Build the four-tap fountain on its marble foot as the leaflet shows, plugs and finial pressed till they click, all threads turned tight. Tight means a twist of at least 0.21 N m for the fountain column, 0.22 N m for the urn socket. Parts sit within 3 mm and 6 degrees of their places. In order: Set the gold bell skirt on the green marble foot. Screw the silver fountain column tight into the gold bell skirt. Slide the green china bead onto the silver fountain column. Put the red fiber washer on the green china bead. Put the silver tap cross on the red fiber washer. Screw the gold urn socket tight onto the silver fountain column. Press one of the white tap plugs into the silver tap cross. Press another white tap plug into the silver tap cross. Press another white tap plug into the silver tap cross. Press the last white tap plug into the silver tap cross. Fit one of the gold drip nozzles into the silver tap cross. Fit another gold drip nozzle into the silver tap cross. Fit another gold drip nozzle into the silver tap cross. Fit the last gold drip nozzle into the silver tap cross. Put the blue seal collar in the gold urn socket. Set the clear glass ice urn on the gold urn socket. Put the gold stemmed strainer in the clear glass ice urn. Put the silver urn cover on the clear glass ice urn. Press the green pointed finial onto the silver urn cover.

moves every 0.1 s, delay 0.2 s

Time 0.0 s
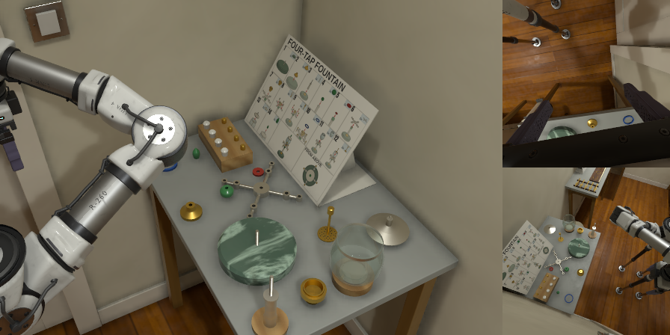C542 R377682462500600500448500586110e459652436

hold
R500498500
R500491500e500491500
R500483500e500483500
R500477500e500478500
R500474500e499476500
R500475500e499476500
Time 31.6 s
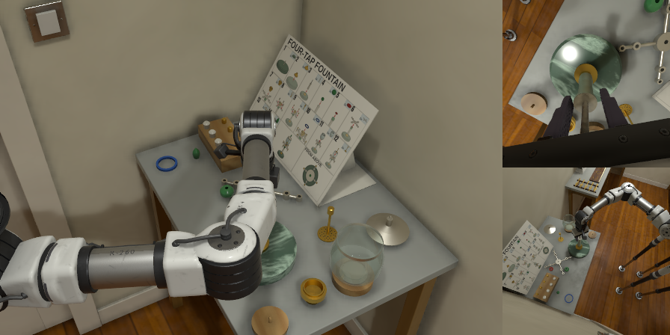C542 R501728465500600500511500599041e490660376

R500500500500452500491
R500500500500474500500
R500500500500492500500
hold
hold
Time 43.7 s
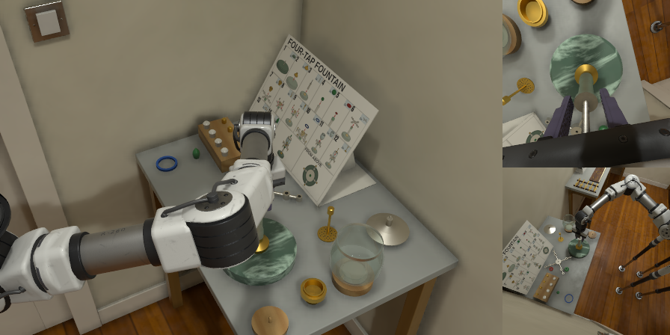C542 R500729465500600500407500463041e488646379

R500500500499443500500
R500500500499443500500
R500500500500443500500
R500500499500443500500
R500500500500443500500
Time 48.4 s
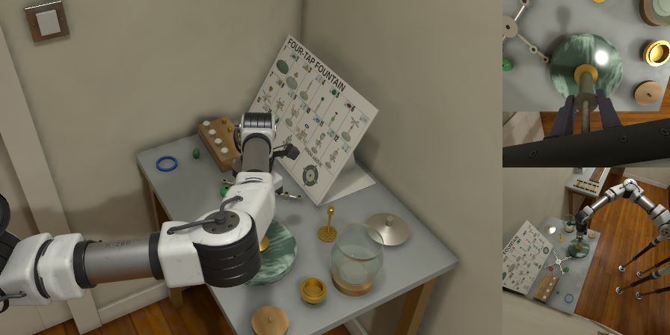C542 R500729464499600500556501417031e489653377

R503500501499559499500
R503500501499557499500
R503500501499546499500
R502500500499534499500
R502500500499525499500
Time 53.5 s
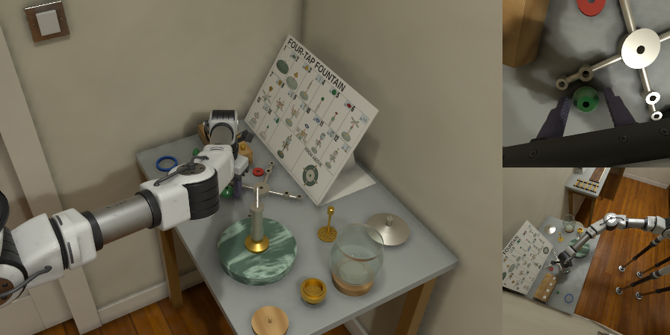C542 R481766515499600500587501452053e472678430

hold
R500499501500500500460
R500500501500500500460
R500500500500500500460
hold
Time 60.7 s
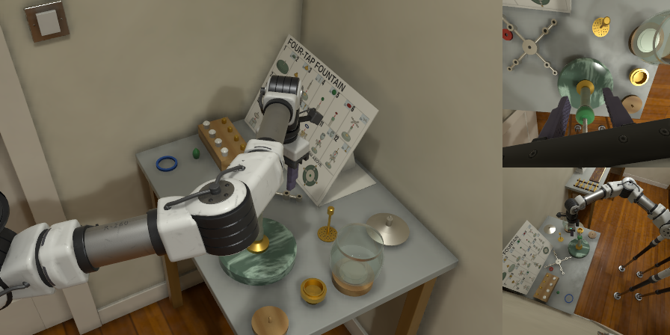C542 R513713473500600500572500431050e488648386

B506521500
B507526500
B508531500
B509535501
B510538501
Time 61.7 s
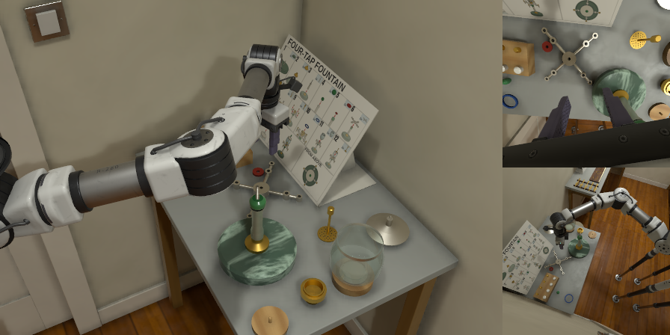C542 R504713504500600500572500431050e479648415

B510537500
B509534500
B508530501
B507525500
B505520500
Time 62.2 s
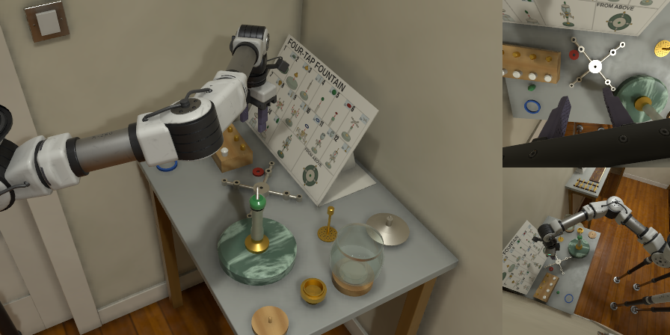C542 R498713525500600500572500431050e473648436

B504514500
B502508500
hold
hold
hold
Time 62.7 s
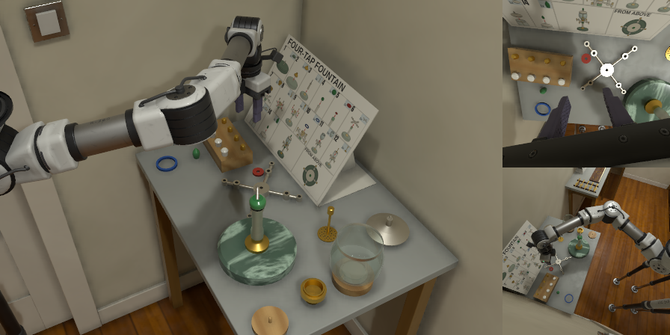C542 R496714533500600500572500431050e470648446

hold
hold
R502512501500506500497
R504527502500514500500
R506541503500525500500
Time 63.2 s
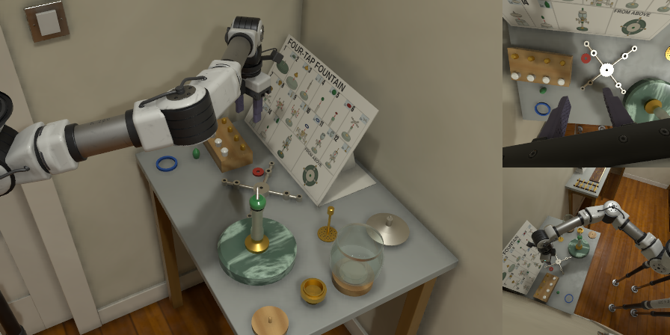C542 R496714533500600500571500430050e470648446

R508549503500535500500
R509551503500542499500
R508551504500544499500
R508552504501543499500
R507551505501540499500
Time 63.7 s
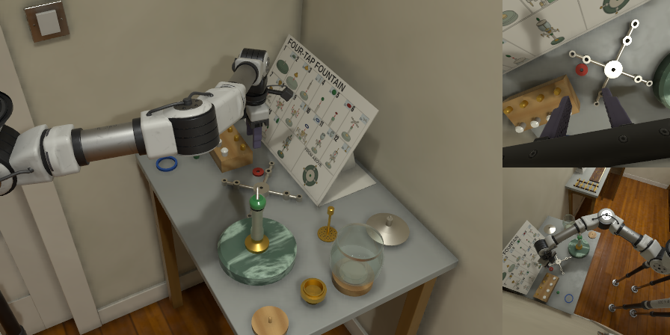C542 R500738534500600500520500402047e471658450

R505543505500531500500
R501533506500520500500
R500519504500510499500
hold
hold
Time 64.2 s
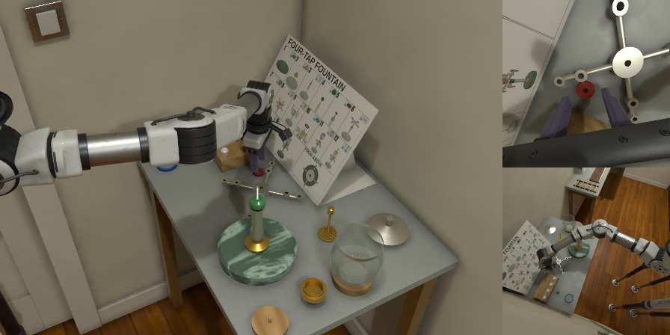C542 R502760537500600500464500407047e470671458

hold
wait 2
R500506500
R500512500501500501500
R500514500
R500512500
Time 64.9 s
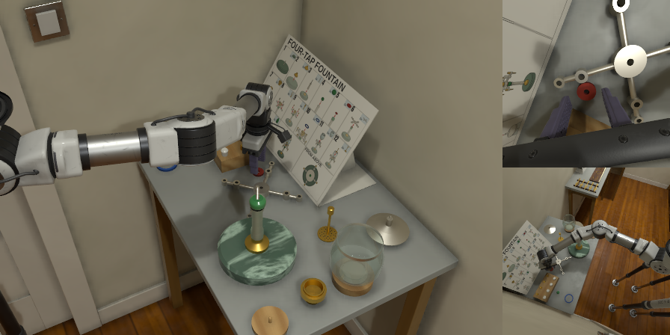C542 R502762537500600500463500407047e469672459

R500508500
R500504500
hold
hold
R500501500500500500460
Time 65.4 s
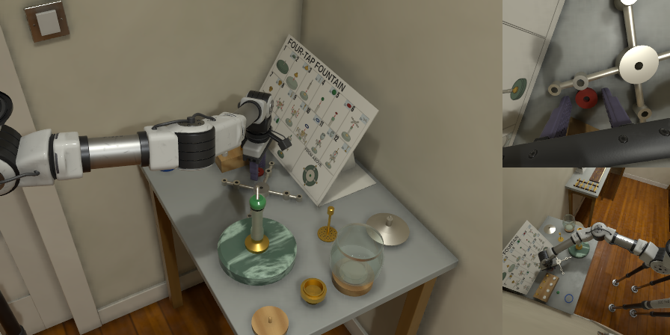C542 R502767537499600501463501407047e469676459

R500501500500500500460
R500501500500500500460
R500501500500500500460
R500501500500500500468
hold
hold
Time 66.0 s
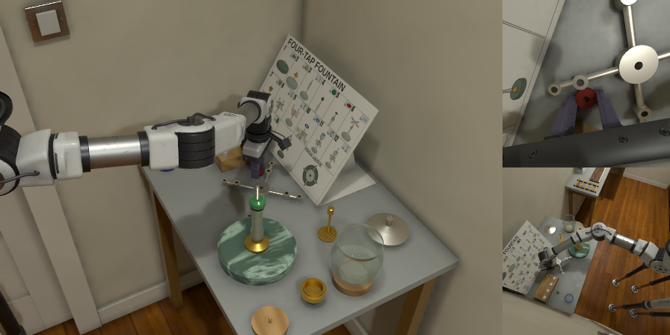C542 R502767537500600501463500407031e469676459

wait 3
R499491498
R497481493
R492471482
R487467471
R483463463
R480461457
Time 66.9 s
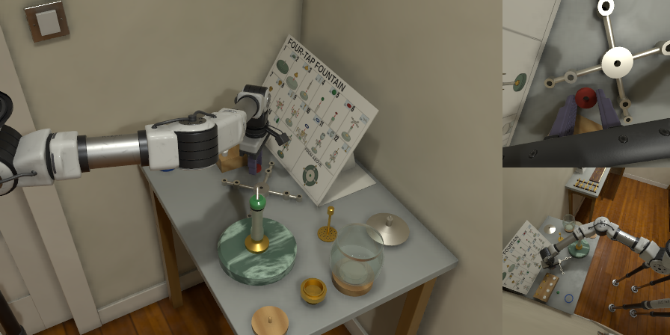C542 R499758532500600501463501407031e471670453

R481459454
R484459453
R488459453
R493459452
R499459451
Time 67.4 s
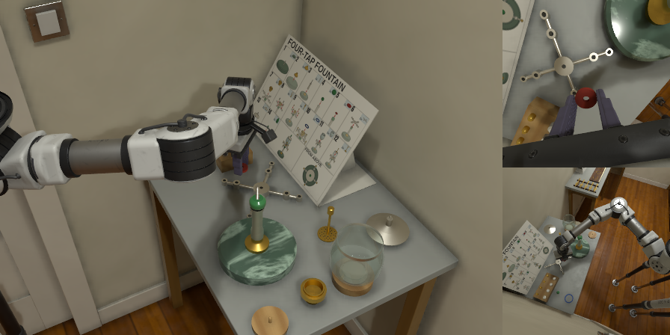C542 R490737508500600501463501407031e471652427

R503459450
R507460451
R510461452e477485461
R510466458e481500464
R509473464e484504470
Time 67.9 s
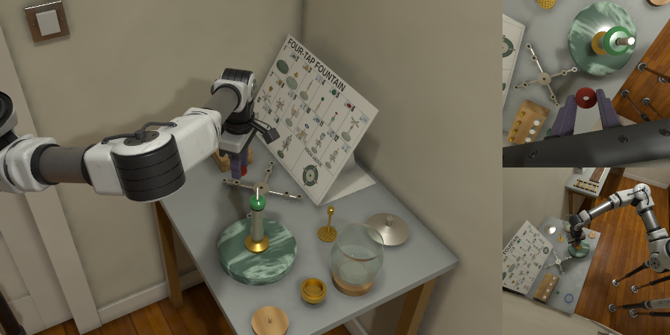C542 R491715482500600501463501407031e461637402

R507486473e489502481
R505497481e493502488
R503502491
R501501497
hold
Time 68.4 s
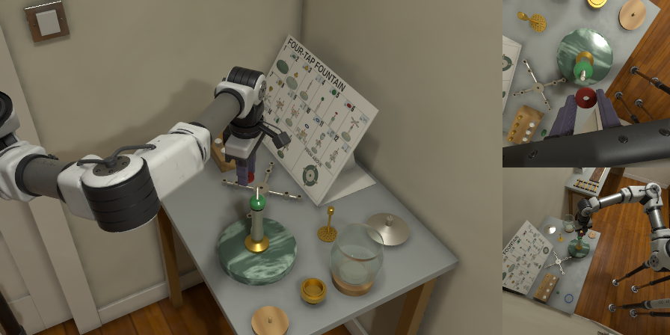C542 R495706467500600500463500407031e453637388

hold
R507501498
R513502496
R513505496
R509507497
R505508498499500499500
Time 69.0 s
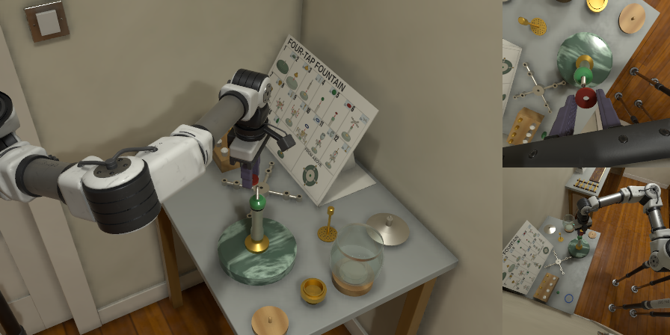C542 R498706466499600500463500407031e453638388

R502507499
R500506500
R500506501
hold
R500501500
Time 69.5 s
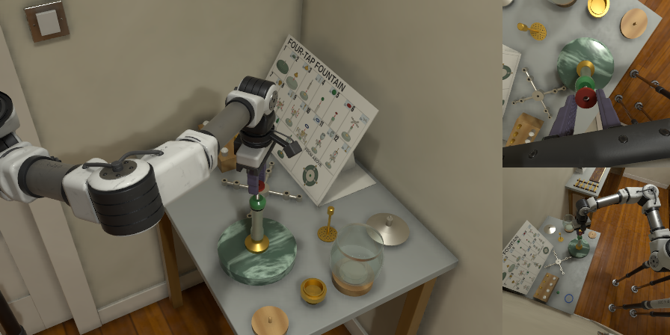C542 R500710465500600499463500407031e454640388

hold
hold
R500511500
R500521500
R500520500
R500512500
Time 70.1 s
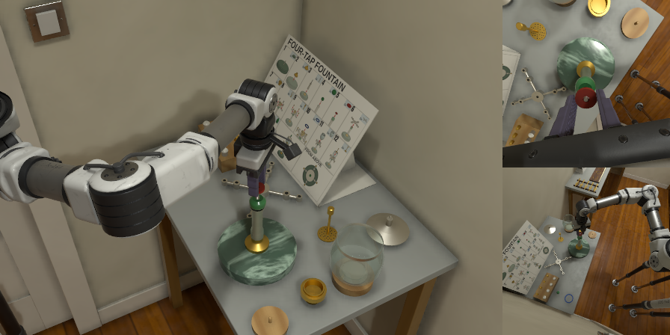C542 R500713465500600500463500407031e455641388

hold
hold
hold
R500501500500500500513
hold
hold
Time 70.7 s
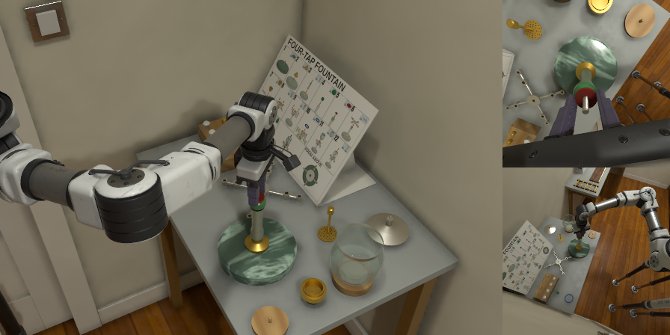C542 R500719465500600500463500407031e455644388

hold
R500497500
R500486501500501500500
R500475503500503500515
R501469512500505500500
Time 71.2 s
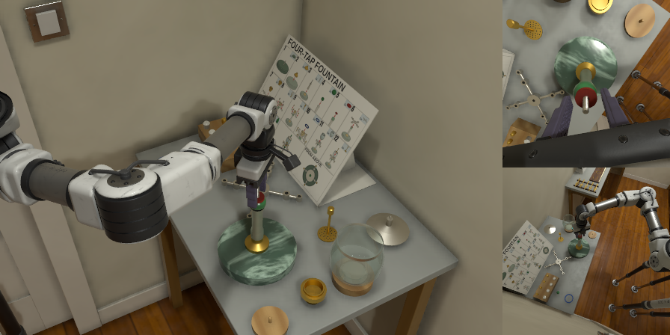C542 R500718465500600500463500407044e455644388

R502473524500508500500
R503493538500511500500
R504515547500513500500
R504531549501515500500
R503538548501516500500
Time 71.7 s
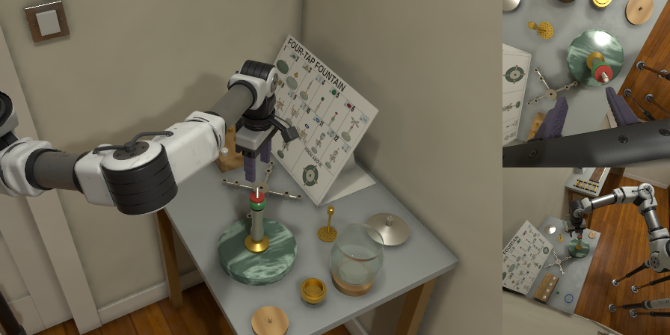C542 R501708477500600500450500413059e458638396

R503542546500517500500
R503544544500518499500
R503546542500518499500
R503548539500516499500
R503550534500514499500
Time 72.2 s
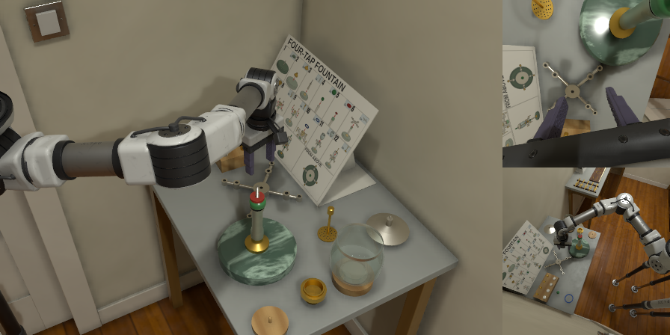C542 R503729502500600500426500433059e469648419

R502551528501513499500
R501545518501510500500
R501536509500506500500
R501520503
hold
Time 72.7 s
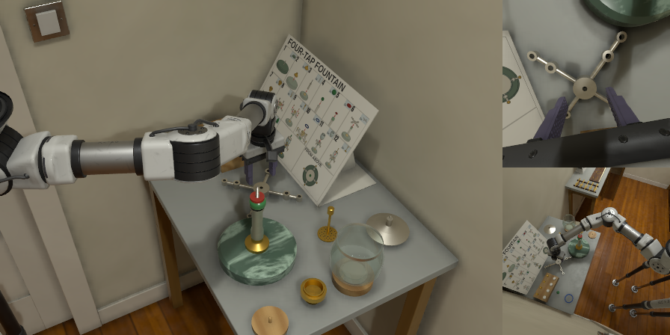C542 R504754517499600500412499452059e472663438

R500500500501500499500
hold
hold
R501509500500501500500
R501519500
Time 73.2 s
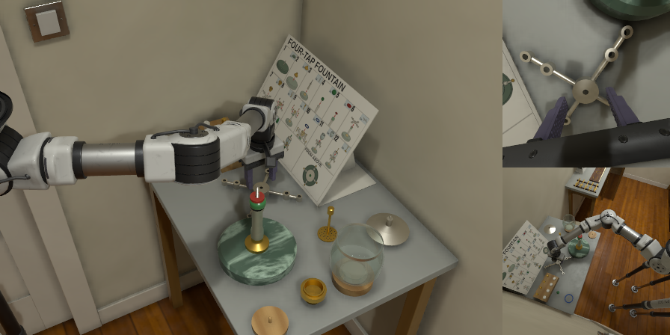C542 R504758518500600500412500453059e472666440

R500521500
R500518500
R500510500
hold
R500500500
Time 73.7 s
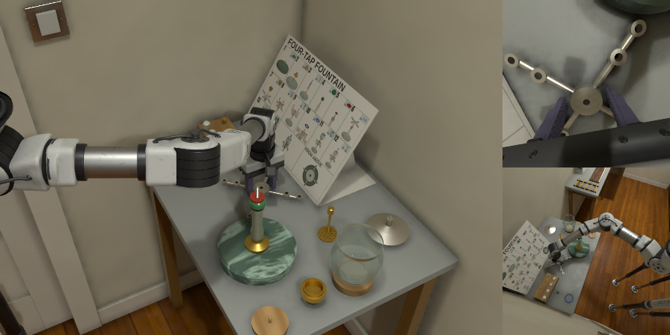C542 R504766518500600500411500454059e472671441

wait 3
R500500500500500500460
R500500500500500500460
R500500500500500500460
R500500500500500500460
R500500500500500500460
R500500500500500500490
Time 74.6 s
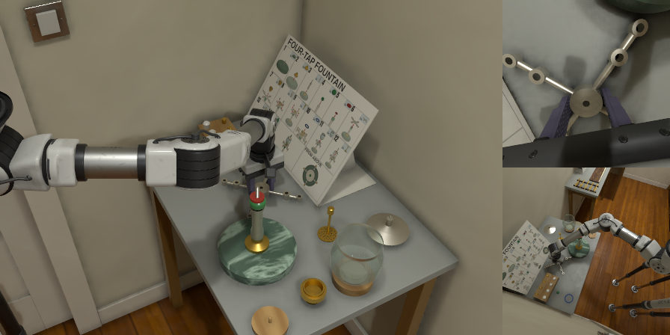C542 R504767518500600500411500454042e472672441

R500500500500500500490
R500500500500500500490
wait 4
R500490500
R500478500
R501464500
R501454498
R501446496
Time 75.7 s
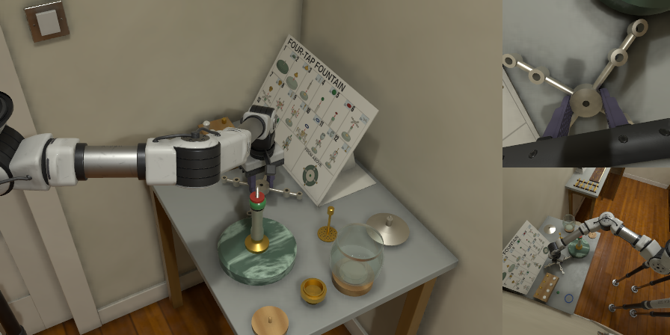C542 R504763518500600500411500454042e472669441

R502442491500499501500
R504441484500490501500
R506444476500479500500
R508454465500470500500
R509463455500465500500
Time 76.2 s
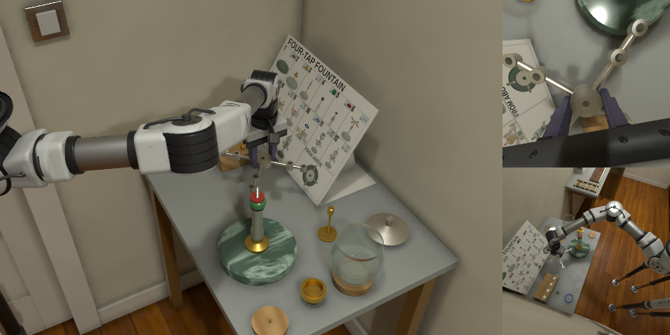C542 R505735514500600500414500448042e472653433

R505469449500465501500
R497471447499468500500
R486473448499477500500
R477474452500487500500e477487452
R474477459500495501500e476488457
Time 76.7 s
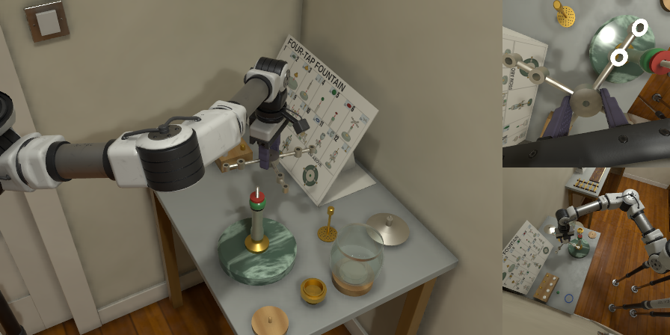C542 R507715490500600500459500409042e466643411

R476483466
R481493475
R486502483
R493503492
R498501498
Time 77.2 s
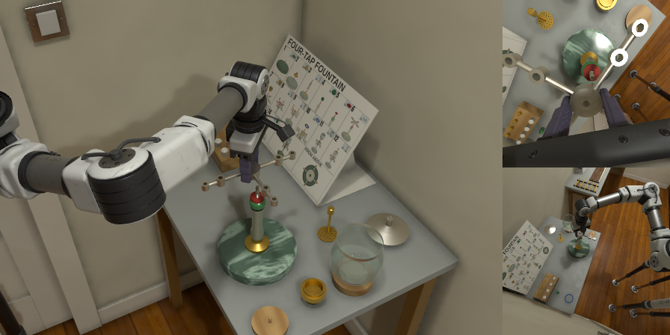C542 R495705469500600500470500405042e454636390

R500500500500500500500
hold
R500499500
hold
R504499499
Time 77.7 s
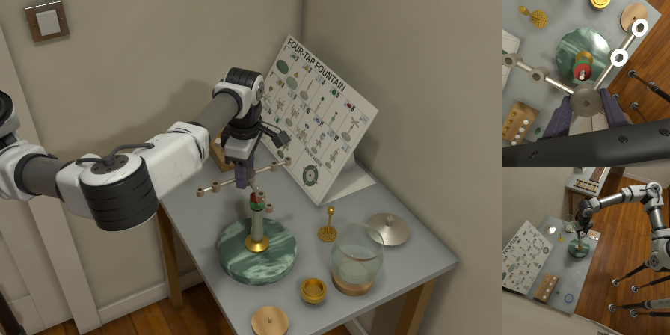C542 R494706467500600500470500405042e452636387

R511500497500499500500
R515502495
R515505495
R510506497
R504506499
R501505499
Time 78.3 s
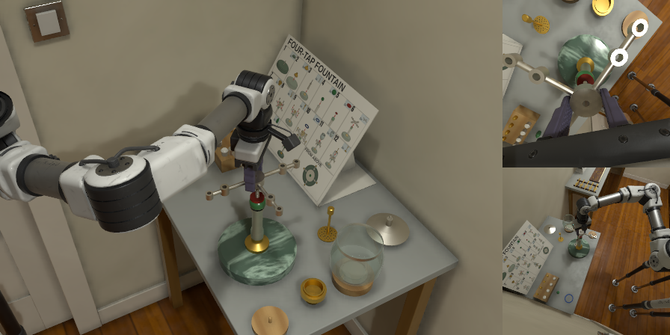C542 R499707465500600500471500404042e454638388

R500505500
R500504500
hold
hold
hold
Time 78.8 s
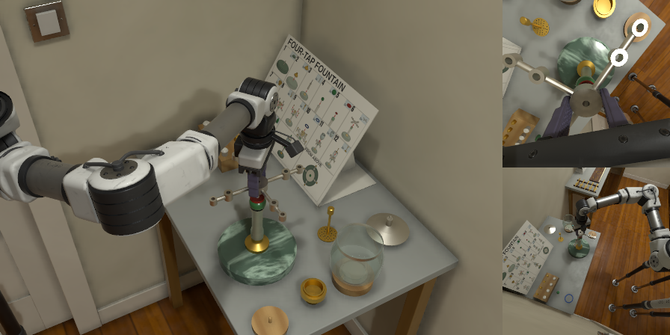C542 R500711465500600500471500404042e454640388

hold
R500508500
R500516500
R499515500
R500508500
R500503500
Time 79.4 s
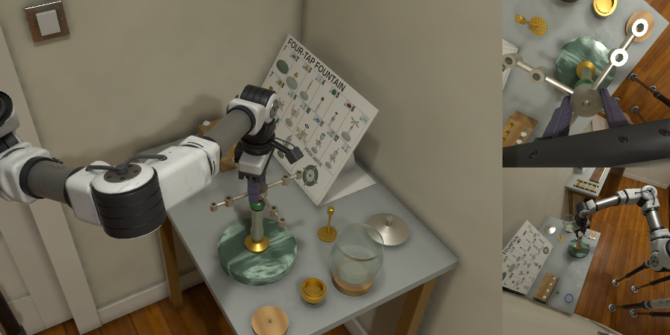C542 R500715465500600500471500404042e455642388

hold
hold
R500500500500500500514
hold
hold
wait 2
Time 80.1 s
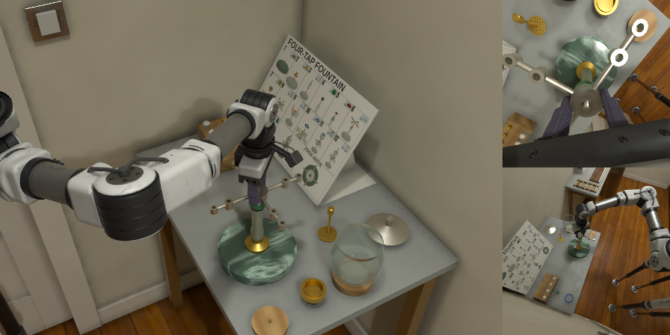C542 R500717465500600500471500404042e455643388

hold
R500498500
R500489499
R502480497500499500517
R511480488500498500500
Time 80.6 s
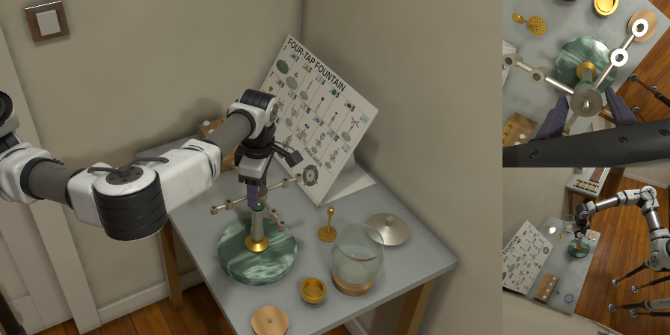C542 R500717465500600500471500404056e455643388

R523485477500497500500
R533492466500496500500
R538497460500494500500
R540503458500493500500
R539511460500492500500
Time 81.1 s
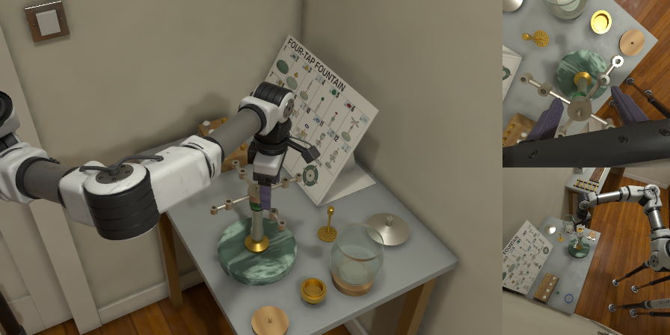C542 R509708456500600500475500403073e453640386

R534526465499492500500
R527540472499492500500
R518551481500492499500
R511556489500492499500
R506558495499493499500
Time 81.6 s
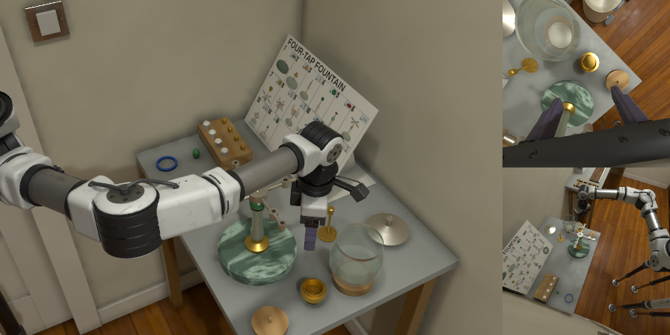C542 R528718436499600500489500401073e455650385

R502556498499494499500
R500547500500496500500
R500535501500497500500
R500519500
hold
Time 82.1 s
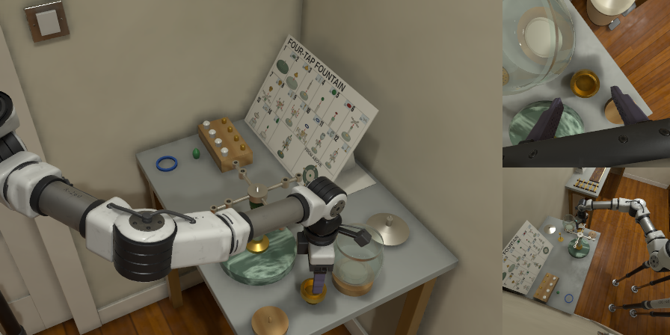C542 R532747433499600500501500400073e458665387

hold
hold
hold
hold
R499510501
R499521502501500499500
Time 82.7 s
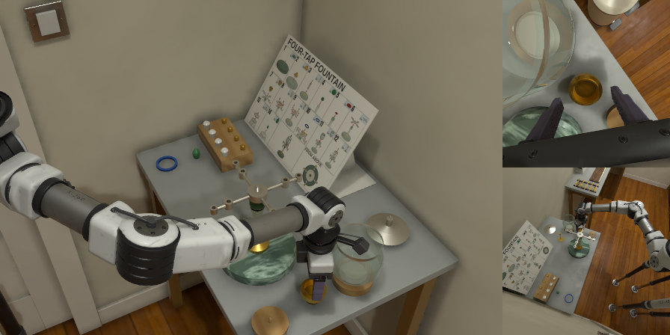C542 R532752433500600500502500400073e458668388

R500524501
R500520500
R500511500
hold
R500500500
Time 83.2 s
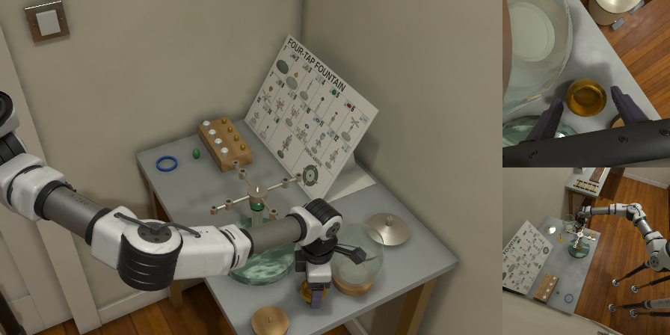C542 R532761433501600501502501400073e458673389

hold
R500500500500500500496
hold
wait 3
R500500500500500500496
hold
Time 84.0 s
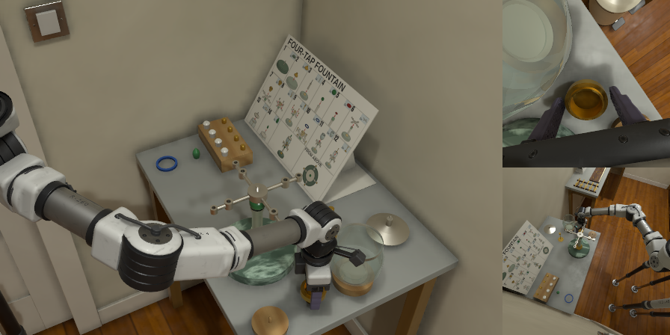C542 R532762434501600501502501400069e458673389

R500500500500500500496
hold
R500500500500500500496
hold
R500500500500500500496
